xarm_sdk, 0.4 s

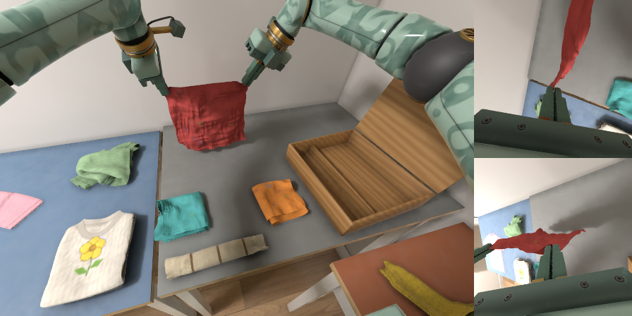R 689 -182 270, 24 49 -83, 13 -87 -48, 2. L 686 50 273, 37 -12 -92, -93 -2 -37, 2. Base. Head -14 46. Camera 175 -20 503, 68 -17 -72, -25 -97 0
right.set_servo_cartesian([689.3, -182.1, 270.0, -150.2, -16.0, -0.4])
right.set_gripper_position(14)
left.set_servo_cartesian([685.7, 49.5, 273.1, -158.1, -7.0, -91.4])
left.set_gripper_position(14)
base.move(0.0, 0.0, 0.0)
head.move(-14.4, 45.7)

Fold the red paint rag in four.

right.set_servo_cartesian([700.0, -176.7, 254.3, -150.0, -17.6, -0.5])
right.set_gripper_position(15)
left.set_servo_cartesian([696.7, 55.8, 256.9, -155.9, -7.5, -91.6])
left.set_gripper_position(1)
base.move(-0.1, 0.1, 0.0)
head.move(-14.2, 45.8)
